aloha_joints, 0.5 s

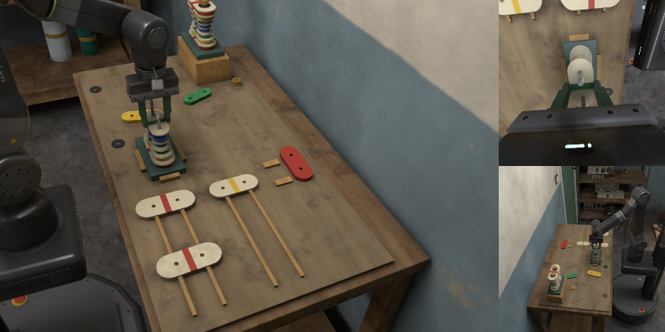R joints -26 14 105 0 61 -67, 400 93 136, -1 0 -100, -100 -5 1, 45. Torso joints 372. Camera 250 -843 823, 29 69 -67, 93 -36 4
[-0.453, 0.253, 1.837, 0.000, 1.058, -1.167, 0.41, 0.372]

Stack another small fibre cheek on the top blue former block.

[-0.451, 0.279, 1.861, 0.000, 1.007, -1.160, 0.52, 0.372]
